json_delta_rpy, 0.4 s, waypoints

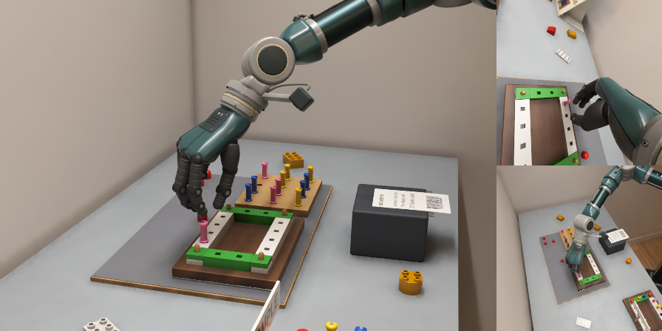R 333 -619 92, 2 -7 -100, 100 -4 2, 18, tips 15 31 125, 24 63 125, 6 64 125, -10 40 66, -21 39 59. Base. Camera 829 74 443, -60 -73 -33, -77 64 0

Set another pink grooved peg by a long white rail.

{"arm": {"position": {"x": -44.7, "y": -31.0, "z": 0.3}, "rotation": {"roll": 1.3, "pitch": -1.3, "yaw": -30.1}, "index": {"index_x": 0.0, "index_y": 0.1, "index_z": -0.1}, "middle": {"middle_x": 0.0, "middle_y": 0.4, "middle_z": 0.2}, "little": {"little_x": 0.2, "little_y": 0.1, "little_z": 0.0}}}
